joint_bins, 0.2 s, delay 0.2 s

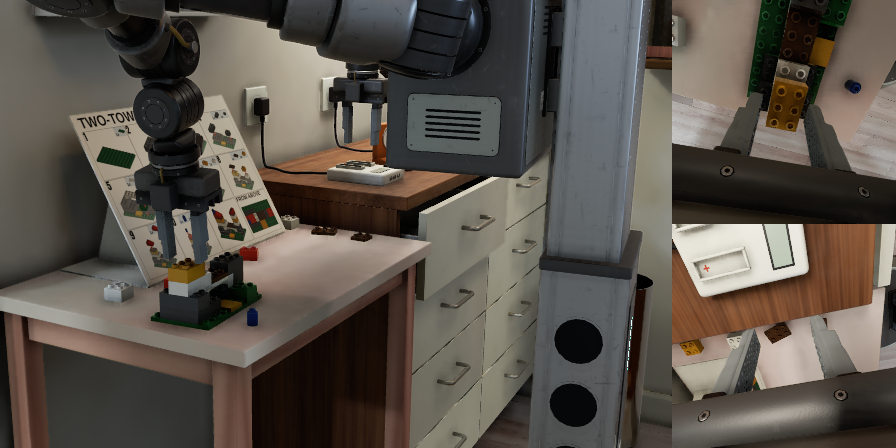R joints 125 67 -126 126 -80 9 61, 390 -436 183, 0 1 -100, -100 10 0, 48. L joints 104 34 -121 127 -57 -4 87, 418 201 102, 0 -14 -99, -100 2 0, 41. Torso joints 717. Base. Camera -228 1251 441, 36 -90 -24, -93 -37 1

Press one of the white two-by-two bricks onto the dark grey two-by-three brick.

128 128 128 129 128 128 129 112 124 108 125 97 129 138 120 114 128 128 128 128
